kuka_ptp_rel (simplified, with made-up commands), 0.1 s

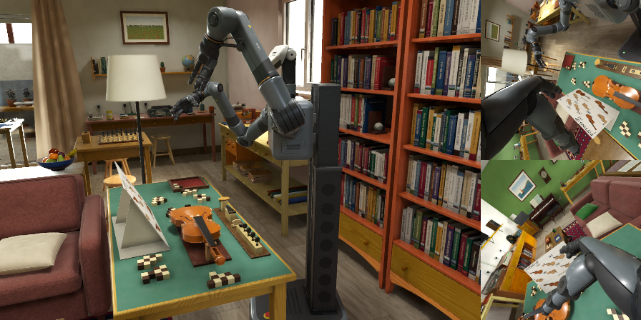R joints 28 42 10 129 83 -83 87, 518 -130 461, -10 94 -32, 95 0 -30, 96, tips 17 -13 122, 29 106 124, 6 107 125, -18 107 121. L joints 25 98 38 104 130 -107 -53, 391 374 599, 47 18 -86, -8 98 16, 96, tips 17 13 122, 29 -106 123, 6 -107 125, -18 -107 121. Torso joints 625. Camera 249 1648 661, 1 -97 -25, -100 0 -2

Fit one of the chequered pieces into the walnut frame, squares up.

R: PTP_REL {A1 -0.04, A2 0.01, A3 0.05, A4 0.10, A5 0.02, A6 -0.01, A7 0.04}
L: PTP_REL {A1 -0.34, A2 0.84, A3 -1.47, A4 -1.78, A5 0.30, A6 0.08, A7 0.28}
